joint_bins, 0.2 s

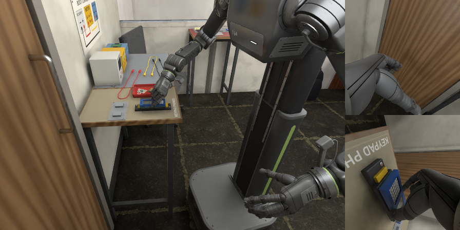R joints -7 48 -32 121 25 -33 -44, 410 -167 37, 64 -13 -76, 20 98 0, 31, tips 13 8 105, 13 64 105, 5 38 53, -8 36 47, -18 35 43. L joints -48 7 46 120 95 -49 4, 263 374 106, 52 -71 -48, -78 -62 7, 81, tips 13 10 103, 18 -89 104, 3 -90 105, -11 -90 102, -24 -88 86. Torso joints 805. Base. Camera 531 603 517, -21 -79 -58, -97 26 1

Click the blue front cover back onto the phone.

127 128 128 128 128 129 128 50 128 128 128 128 128 128 128 128 128 128 128 128 128 128 128 128 128 128 128 128 128 128 255 128 128 128 128 128 128 128 128 128 128 128 128 128 128 128 128 128 128 128
